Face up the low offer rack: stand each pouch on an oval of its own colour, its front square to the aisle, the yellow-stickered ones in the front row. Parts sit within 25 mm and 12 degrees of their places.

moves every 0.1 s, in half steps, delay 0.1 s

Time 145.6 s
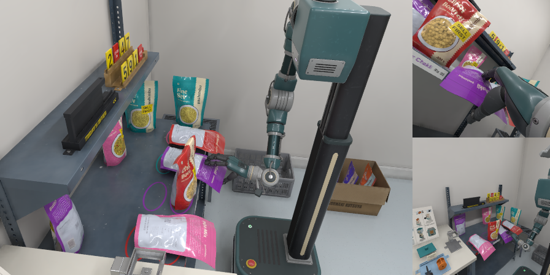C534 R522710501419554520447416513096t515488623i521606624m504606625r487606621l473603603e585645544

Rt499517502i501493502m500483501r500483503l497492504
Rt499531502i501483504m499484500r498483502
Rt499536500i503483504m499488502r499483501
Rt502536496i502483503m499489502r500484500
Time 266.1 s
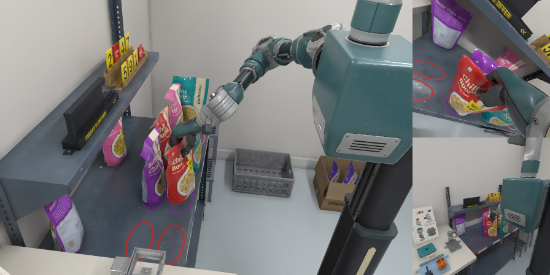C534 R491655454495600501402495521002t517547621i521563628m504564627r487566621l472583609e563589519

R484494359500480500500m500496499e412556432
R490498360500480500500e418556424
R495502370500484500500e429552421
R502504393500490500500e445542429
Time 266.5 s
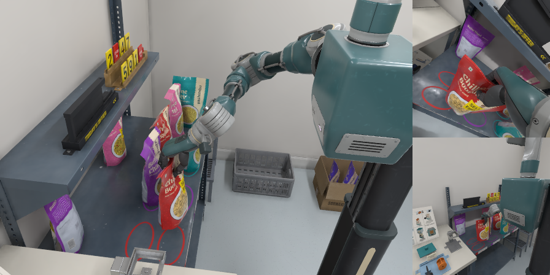C534 R488654427495600501400495507002t517547621i521563628m504564627r487566621l472583609e545601506

R506504422499494502500e462530444
R506502452e479518466
R504500479
hold
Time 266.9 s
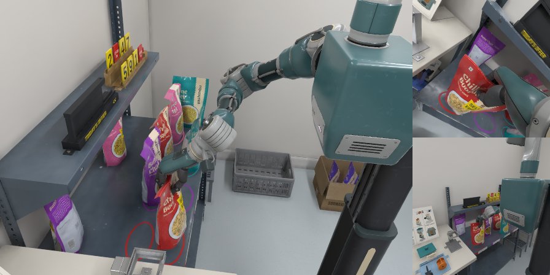C534 R488655413495600500400495503002t517547621i521563628m504564627r487566621l472583609e536608494

hold
hold
hold
hold
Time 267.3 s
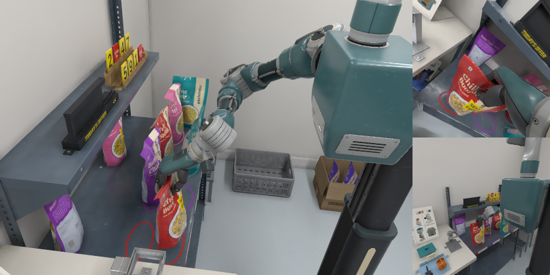C534 R488656413495600500400495503002t517547621i521563628m504564627r487566621l472583609e536608494

hold
hold
hold
hold
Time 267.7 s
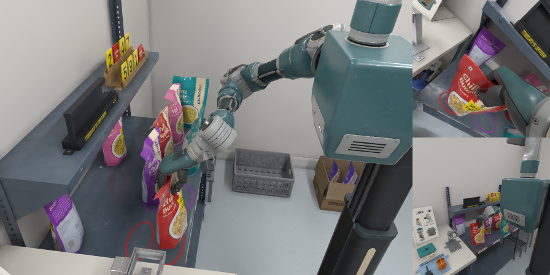C534 R488656413495600500400495503002t517547621i521563628m504564627r487566621l472583609e536608494

hold
hold
hold
hold
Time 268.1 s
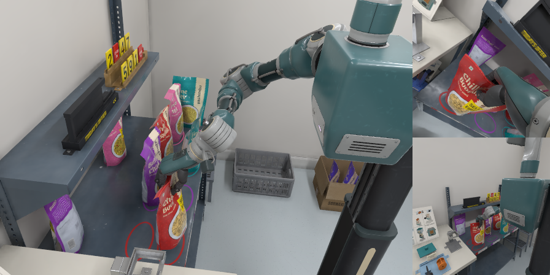C534 R488656413495600500400495503002t517547621i521563628m504564627r487566621l472583609e536608494

hold
hold
hold
hold
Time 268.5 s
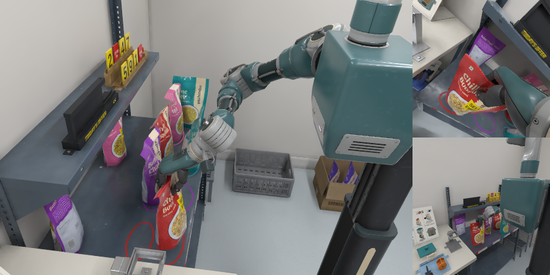C534 R488656413495600500400495503002t517547621i521563628m504564627r487566621l472583609e536608494

hold
hold
hold
hold
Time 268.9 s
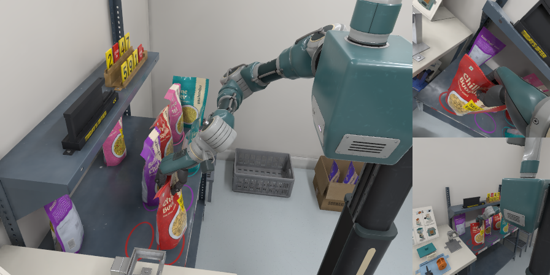C534 R488656413495600500400495503002t517547621i521563628m504564627r487566621l472583609e536608494

hold
hold
hold
hold
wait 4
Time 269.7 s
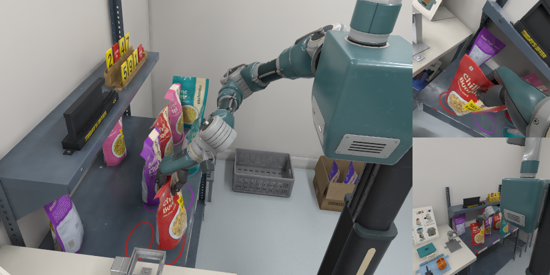C534 R488656413495600500400495503002t517547621i521563628m504564627r487566621l472583609e536608494

hold
hold
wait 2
R501504498500492500500
R498514499500484500500
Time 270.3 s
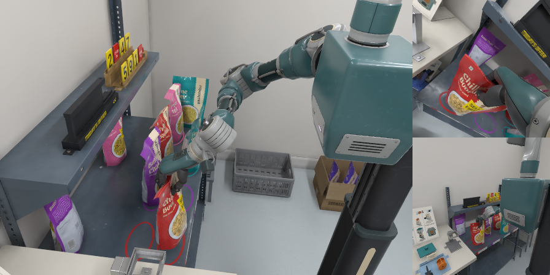C534 R488656413495600500400495503002t517547621i521563628m504564627r487566621l472583609e536608494

R494526501500478500500
R494532501500474500500
R496532500500478500500
R498530499500486500500
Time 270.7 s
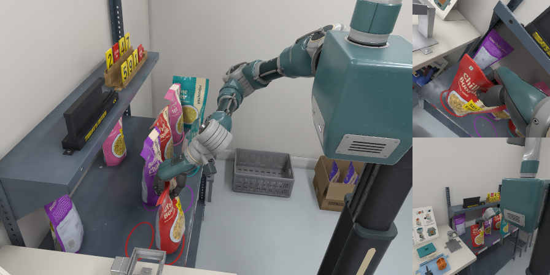C534 R487662413495600500401495487002t517547621i521563628m504563627r487566621l472583609e538607496

R501526498
R501524498499496502500
R501522498
R500522500e501502498
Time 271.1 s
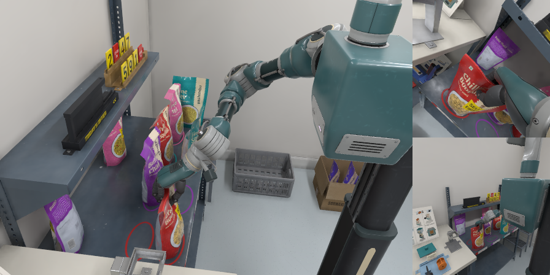C534 R486667413495600499402495482002t517547621i521563628m504563627r487566621l472583609e539608497

R501516498
R501512498
R504508498
hold
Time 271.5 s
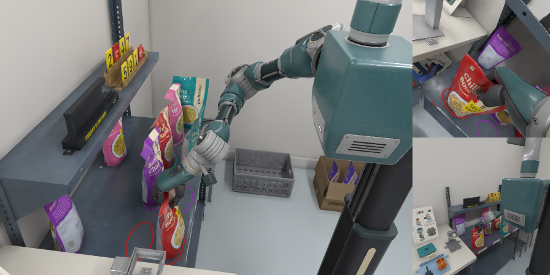C534 R486671413495600499402494482001t517547621i521563628m504563627r487566621l472583609e540608497

R501500498
hold
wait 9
R504494498t498486503i500498497r500495500l500486501
R507488497t498477503i500507497m500503498r500501500l500488501
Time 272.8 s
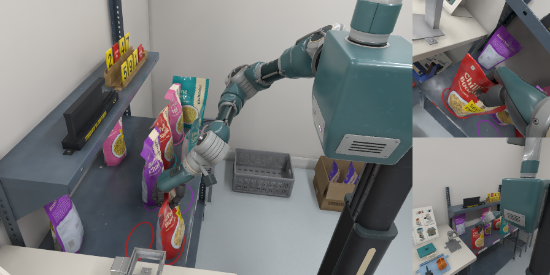C534 R486671413495600499402494482002t517546621i521562628m504563627r487566621l472583609e540609497

R508486495t498470502i500512496m500510498r500508500l500495499
R507490497t499476500i500517499m500515499r500514500l500508499
R504494498t500484500i500516501m500517501r500515500l501511499
Rt501488500i500516501m500517501r500517500l501513500
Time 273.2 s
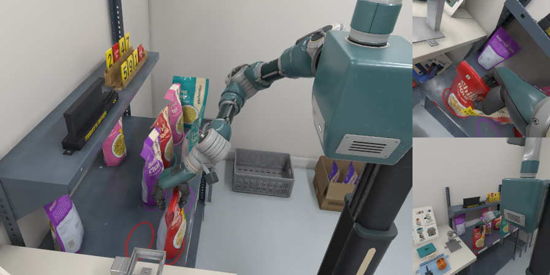C534 R487669413495600499402494482040t514517624i521573624m504571624r487572621l472575609e540608497

R502492497t501487500i500516500m500517500r500517500l501512499
R502488497t500485500i500516500m500517500r500518500l500513497
R502480497t500489500i500510500
R501478498i500505500l499508497
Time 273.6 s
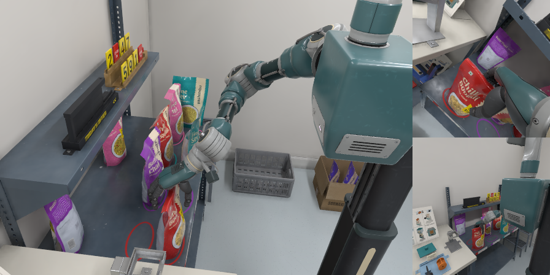C534 R487667413495600499402495482079t515500624i521594625m504594625r487594622l473592608e539608497

R501482498
hold
hold
hold
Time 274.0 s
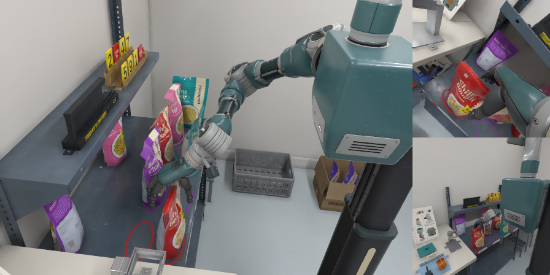C534 R487664413495600499402495482090t515494624i521599625m504599625r487600622l472598605e539607498

hold
hold
R502500497
hold
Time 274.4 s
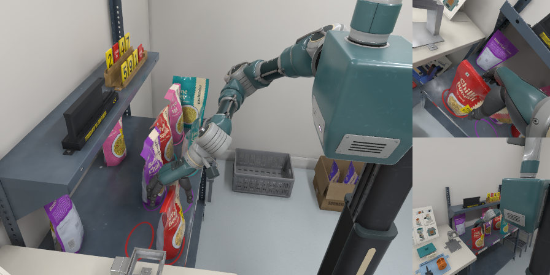C534 R487664413495600499402495482090t515494624i521599625m504599625r487600622l472599605e539607498

hold
hold
hold
hold
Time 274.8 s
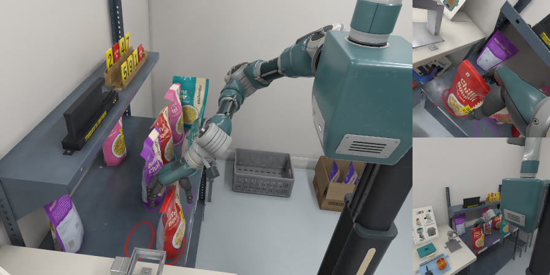C534 R487664412495600499402495482090t515494624i521599625m504599625r487600622l472599605e539607497

R501500498
hold
hold
hold
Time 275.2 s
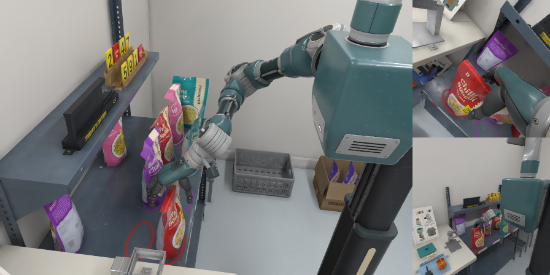C534 R487664412495600499402495482090t515494624i521599625m504599625r487600622l472599605e539607497

hold
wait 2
R502478497t500495499i500504500m500506500r500506500l500505497
R502452497t500490497i500510497m500511498r500511498l500507496e487478506
R497420498t500485493i500514493m500515494r501514495l500511493e480466506
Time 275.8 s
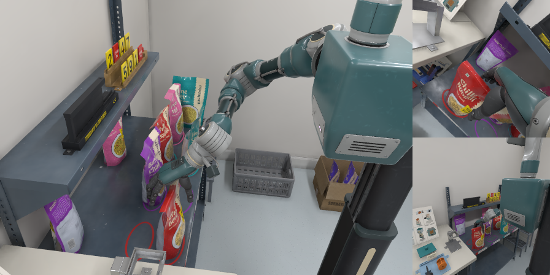C534 R487662412495600499402495482096t515491624i521603625m504603626r487604622l473600605e539607498

R493404500502502501500t500484492i499515492m500512493r501511494l500514490e476458509
R474402505501502503500t499483490i499515490m500516489r500517488l499515488e476458509
R453418511499504506500t497485489i500512490m500515489r500512491l497515486e479460508
R425448520498506511500t500491492i500510490m500511491e486470508
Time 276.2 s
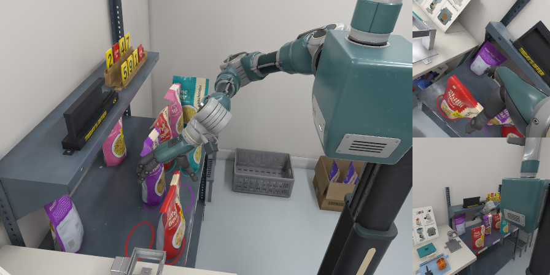C534 R484644413493600499402493483096t515471614i521621615m504622615r488622612l472615594e534599499

R407478525498506515500t501496495m500506495r500506494e493484503
R406518520498506522500t502498498l499504496e502508497
R416548512498504527500t501499498i500502499r500504497l499504496e507528488
R431572502497502528500l499504496e513546482
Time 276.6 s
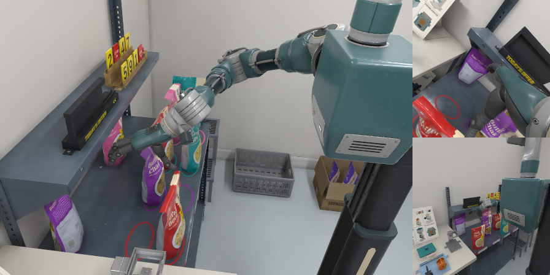C534 R465642418481598498403481488096t515464607i521629607m504630608r488630605l470623586e532596499

R437578496496500533500e516554474
R440570491496500537500e519560469
R438552490495500542500e516556466
R438532490497500540500
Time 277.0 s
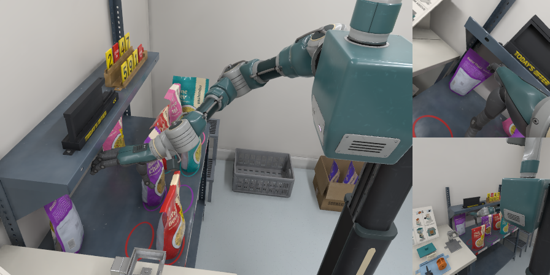C534 R451655417460592496409460489096t516464606i521630607m504630608r488631604l469625583e534605495

R436520489497498536500
R435512488498500527500
R434510490498500518500
R435508488499500513500e475510457
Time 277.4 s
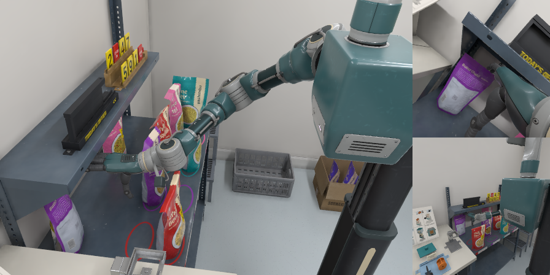C534 R436658415441581494420441490096t516464606i521630607m504630608r488631604l469625583e535614487

R435506491497500512500e472504457
R438506490498500511500
R444506492499500509500
R453504492500500507500
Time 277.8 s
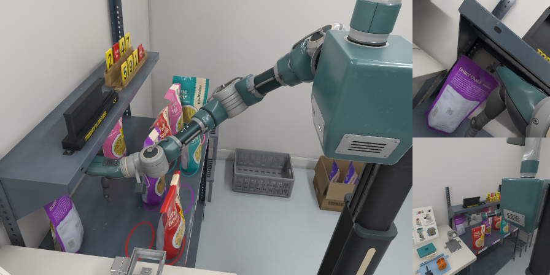C534 R422660413436576493424435491096t516464606i521630607m504630608r488631604l469625583e530615478

R466502494499500506500
R483500497
hold
hold
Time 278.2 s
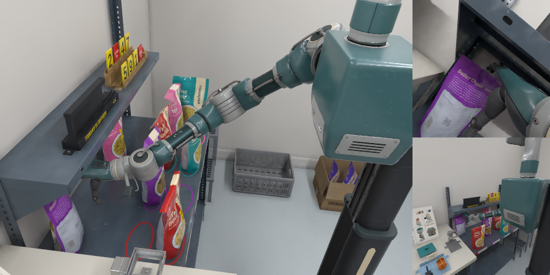C534 R416660413433574492427433491096t516464606i521630607m504630608r488631604l469625583e527616472

hold
hold
R493500496502498501500t499505506i500494505m500494505r500494505l501496505
R484504492t500511510i500488510m500489510r500488510l502491510
R471506489500496500500t500511509i500488510m500488510r500488510l502491509
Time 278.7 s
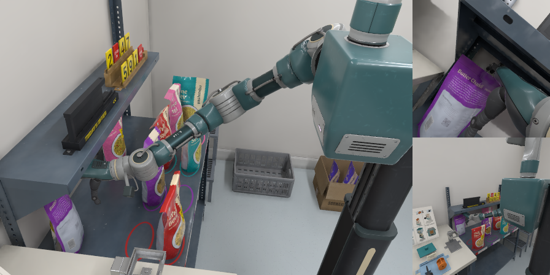C534 R415660413433574492427432490096t515466609i521627610m504627611r488628607l470623586e527616471

R465510488499496497500t500510506i500487509m500487509r500487509l501491508
R464514490501496491500i500486509m500486508r500487508l501491508
R469520490503498483500t500504502i500487507m500487506r500487506l500491507
R476518493503498480500t500504502i500487505m500487503r500487503l501490507
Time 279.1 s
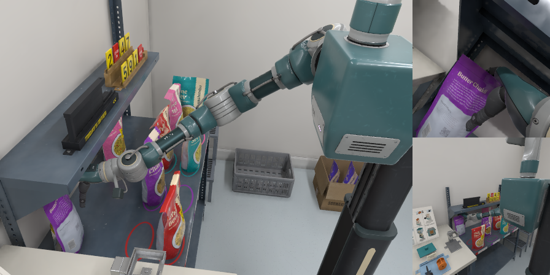C534 R408663411436576490425435488096t515478618i521610622m504610624r488611620l472611598e523615465

R485516493503500480500t500505503i500489502m500489501r500489501l500491506
R495508497t500508504m500495500r500495500l500492505
Rt500507504m500497500r500497500l500495503
Rt500511503
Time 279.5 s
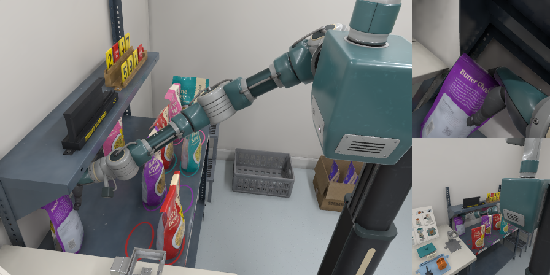C534 R405666410445583491418444487096t515485622i521597625m504598625r488599622l472599605e518611460

Rt500505501i500499500m501500500r500498500l500498501
Rt500515504i500487501m500492500r500493500l500494502
Rt500513501i500491501m500488500r500489500l500492503
Rt499523501i501483501m499486501r499484500l499495502
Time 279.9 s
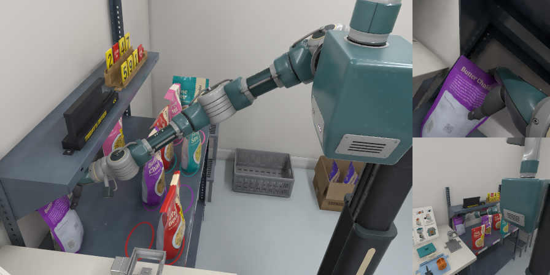C534 R405666410445583492418444487079t515497625i521589626m504593625r488593621l472594607e518611460

Rt499532500i503493502m499491502r499487501l500495501
Rt501536496i502493502m500491502r499488501l500497500
Rt503535493i501492501m500490501r500489500l500498500
R501498498t505530490i499488500m500489500r501488499l501496500
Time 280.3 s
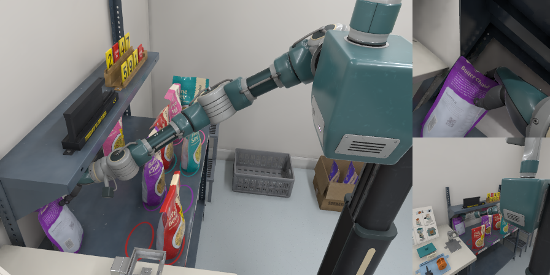C534 R405666410445583492418444487032t514532625i523580628m503579627r487576622l472588609e518611460

Rt504522492i499487499m500488499l501495500
Rt503515494i499487499m501488498r500494500
Ri499487499m501488498r500497500l500499500
Ri499487498
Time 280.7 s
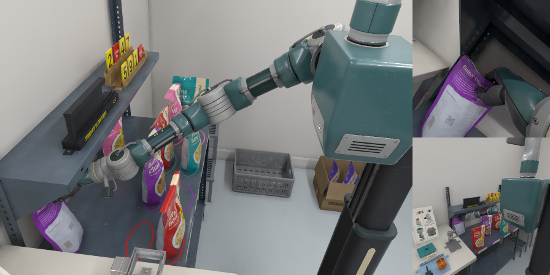C534 R405666410445583492418444487005t517549621i523570628m504568627r487566622l473583609e518611460

Ri499486497
Ri499488497
hold
hold
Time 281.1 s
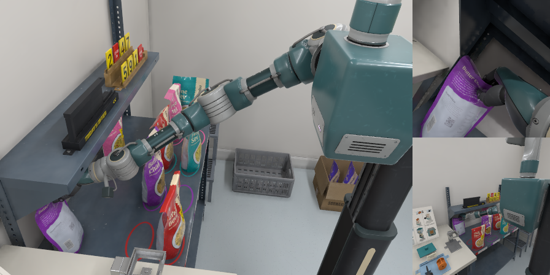C534 R405666410445583492418444487002t516547621i522564628m504566627r487565622l473583609e518611460

hold
hold
R504498498
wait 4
R510494499
R521490501499500497500
R536488503500500493500e502484543
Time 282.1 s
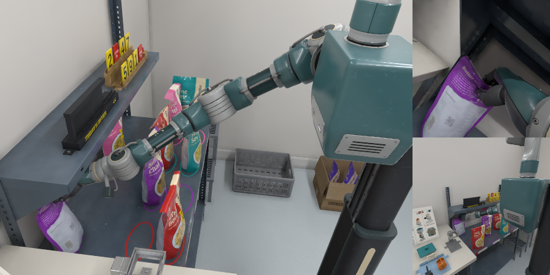C534 R406666410445583492418444487002t517548621i522564628m504566628r487565622l473583609e518611461

R552484504501502487500
R569484502504506479500
R583488502504508470500
R591490502504510467500e500464549
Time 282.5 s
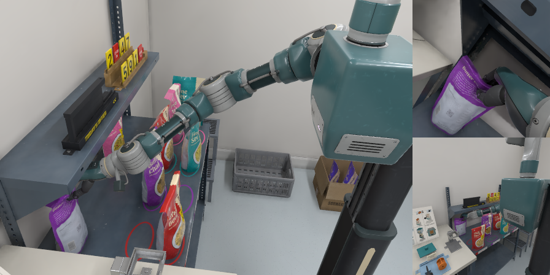C534 R418665412454589494412454489002t517547621i522564628m504565627r487565622l473583609e519607471

R593492501504510467500
R591494502503510469500
R588496502503510472500
R584494505501510475500e509490527
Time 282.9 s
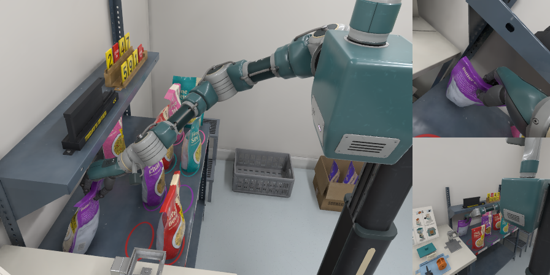C534 R437664413474597499404474494001t518548621i522564628m504563627r487565622l473583609e521602480

R582494504501510479500e511490528
R580496504500510481500e511494523
R576496502500510481500e514498520
R563496501500508484500e509498515
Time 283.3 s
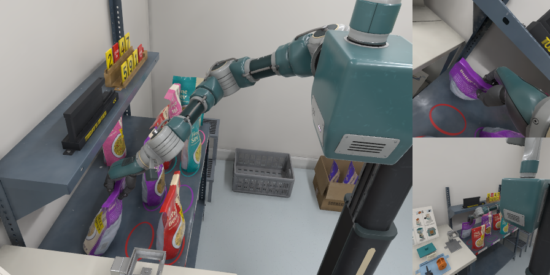C534 R453664414487599500401487501000t518548621i522564628m504563626r487565622l473583609e523601486

R548498501501506487500
R528500501
hold
hold
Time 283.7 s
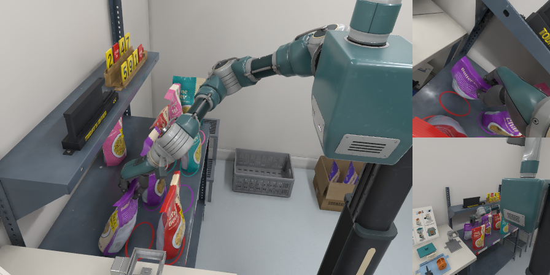C534 R462664415495600501400495505000t518548621i522564628m504562627r487565622l473583609e525601488

hold
R502496497
hold
hold
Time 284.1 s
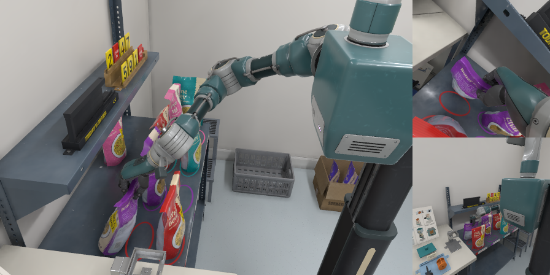C534 R462664415495600501400495505000t518548621i522564628m504561626r487565622l473583609e525601488

hold
hold
hold
hold
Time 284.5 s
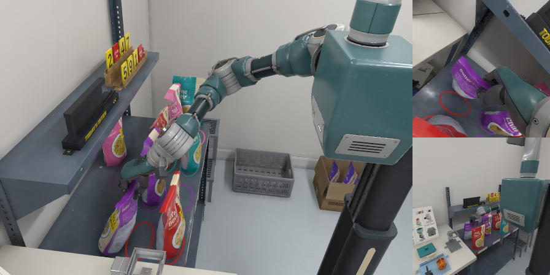C534 R462664415495600501400495505000t518548621i522564628m504561626r487565622l473583609e525601488

hold
R488498497t497479504i499498497m500502499r500498500l501483500
R472498499497500501500t496470504i498504496m500508499r500504500l500489501
R454498498t497463502i498512496m500515499r500510500l500498500
R446500500499498502500t499472499i499518500m500516500r500514500l500511500
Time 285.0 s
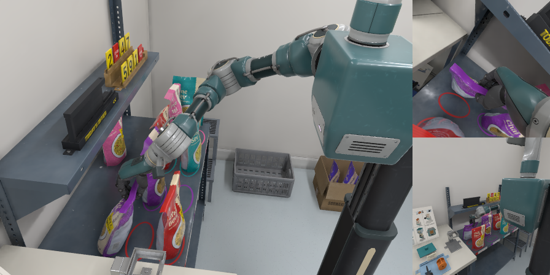C534 R459664415495600500400495505016t515532624i521562625m504564625r487565622l473571609e524600488

R443500498t501485499i500519501m500517500r500515500l500514500
R443502500t501492500i501517501m500515500r500514500l500512500e480492476
R454510498t501497500i501510500r500511500e482496475
R468520499t500499500i500503500m500504500l500503499e489502479
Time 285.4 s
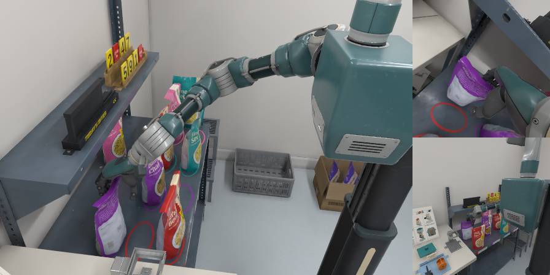C534 R447664415494600500400494504065t515505624i521586625m504585625r487584622l472587610e521599483

R485526498501500503500l500503499e496510483
R496526500
R501518498
hold
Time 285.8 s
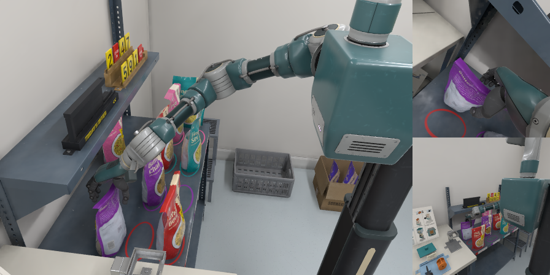C534 R443669415494600500400494504070t515504624i521589625m504589625r487590622l472591608e519601480

hold
hold
Rt500514500i500487500m500488500r500489500l498500500
Rt499525501i502490502m499491502r499486500
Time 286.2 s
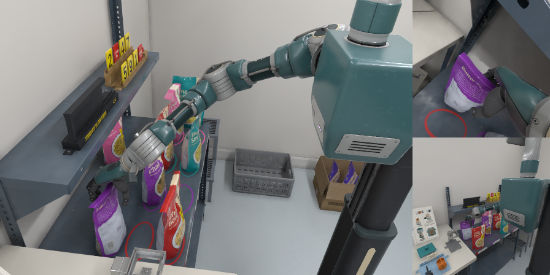C534 R443670415493600500400493504070t515504624i521589625m504589625r487590622l472592608e520601480

Rt500529499i503493502m499492503r499487500l499500500
Rt502529496i502493502m500491502r500488500l500498500
Rt504529493i500493501m500489500r501489500
Rt504525493i499492501m500488499l501497500
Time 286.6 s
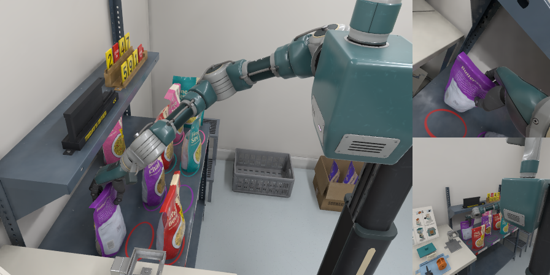C534 R443670415493600500400493504031t515533624i523579627m503578628r487574622l471591609e520601480

Rt503518494i499490500m500487498l501495501
Ri499488499m501488497l501494501
Ri499486498r500498499
Rt502510495i499487498
